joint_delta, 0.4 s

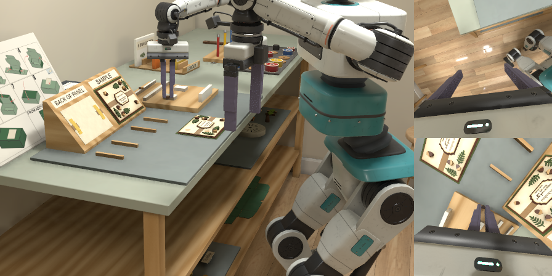R joints 107 49 -112 90 -79 81 -48, 507 -299 68, 0 0 -100, 100 -7 0, 12. L joints 120 67 -97 107 -73 106 6, 400 345 207, 0 0 -100, -57 -82 0, 126. Torso joints 286. Base. Camera 671 1548 626, -15 -92 -36, -99 15 2

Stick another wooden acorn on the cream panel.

R478407537561495490162496 B500500500
